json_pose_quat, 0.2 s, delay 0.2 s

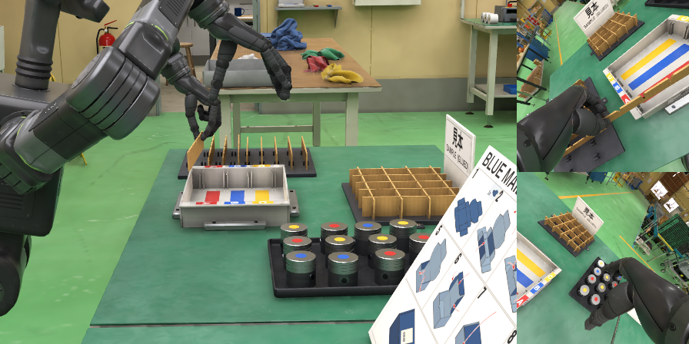R 447 -227 274, 0 0 -100, 100 0 0, 96, tips 15 -12 123, 21 106 124, 4 106 125, -13 107 122, -28 104 102. L 414 247 104, -8 -2 -100, -97 23 7, 0, tips 15 -40 125, 21 -52 124, 5 -53 124, -10 -40 66, -21 -39 60. Base. Camera 233 -1532 486, 17 95 -26, 98 -18 -2
{"right": {"position": [0.447, -0.227, 0.274], "rotation": [0.000, -0.707, -0.707, 0.002], "gripper": 0.096, "thumb": [0.015, -0.012, 0.123], "index": [0.021, 0.106, 0.124], "middle": [0.004, 0.106, 0.125], "ring": [-0.013, 0.107, 0.122], "little": [-0.028, 0.104, 0.102]}, "left": {"position": [0.414, 0.247, 0.104], "rotation": [0.037, 0.622, -0.782, -0.016], "gripper": 0.000, "thumb": [0.015, -0.040, 0.125], "index": [0.021, -0.052, 0.124], "middle": [0.005, -0.053, 0.124], "ring": [-0.010, -0.040, 0.066], "little": [-0.021, -0.039, 0.060]}, "base": [0.000, 0.000, 0.000]}

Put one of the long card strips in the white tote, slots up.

{"right": {"rotation": [0.001, -0.707, -0.707, 0.001]}, "left": {"position": [0.401, 0.156, 0.100], "rotation": [0.038, 0.622, -0.782, 0.000], "thumb": [0.016, -0.055, 0.119], "index": [0.020, -0.042, 0.119], "middle": [0.004, -0.047, 0.121], "little": [-0.021, -0.039, 0.059]}}
